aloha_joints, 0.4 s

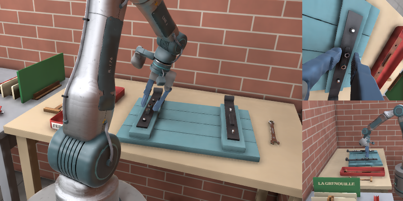R joints 13 11 118 21 58 -30, 449 -20 84, -3 31 -95, -8 95 32, 29. Torso joints 29. Base. Camera -460 -280 518, 88 23 -41, 27 -96 4
[0.226, 0.197, 2.055, 0.361, 1.019, -0.517, 0.33, 0.029, 0.000, 0.000, 0.000]

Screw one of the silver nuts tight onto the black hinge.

[0.222, 0.226, 2.066, 0.371, 0.981, -0.530, 0.19, 0.029, 0.000, 0.000, 0.000]
